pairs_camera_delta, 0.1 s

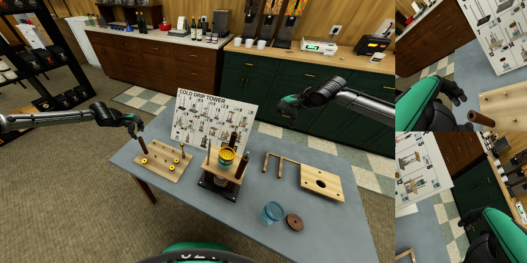R 369 -55 596, 25 64 72, -14 -72 68, 70, tips 15 4 124, 24 89 126, 7 89 125, -10 40 66, -21 39 59. L -282 7 669, 0 70 72, -12 71 -69, 37, tips 15 -21 124, 24 -73 126, 6 -72 125, -10 -40 66, -21 -39 60. Base. Head 0 43. Camera 1390, 0 -70 -72

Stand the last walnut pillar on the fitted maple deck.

R: grip=-1 thumb thumb_x=+0 thumb_y=-1 thumb_z=+0 index index_x=+0 index_y=+0 index_z=+0 middle middle_x=+0 middle_y=+0 middle_z=+0 little little_x=+0 little_y=+0 little_z=+0 | L: position x=-1 y=+8 z=+7 grip=+5 thumb thumb_x=+0 thumb_y=+4 thumb_z=+0 index index_x=+0 index_y=-4 index_z=-1 middle middle_x=+0 middle_y=-4 middle_z=+0 ring ring_x=+0 ring_y=-1 ring_z=-1 little little_x=+0 little_y=+0 little_z=+0 | base forward=+0 left=+0 turn_left=+0.0 | head pan=-0.2 tilt=-0.1
